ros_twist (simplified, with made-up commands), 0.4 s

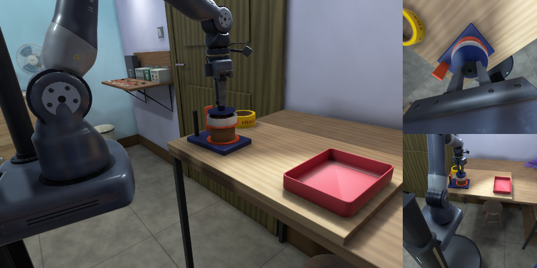R 478 58 965, 0 0 -100, -22 -98 0, 30. Base. Camera 118 -603 1134, 37 86 -34, 90 -42 -8

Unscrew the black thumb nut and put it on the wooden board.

twist: {linear: {x: 0.000, y: 0.000, z: 0.000}, angular: {x: 0.00, y: 0.00, z: 0.28}}
gripper: {position: 0.001}
cmd_vel: {linear: {x: 0.000, y: 0.000}, angular: {z: 0.000}}
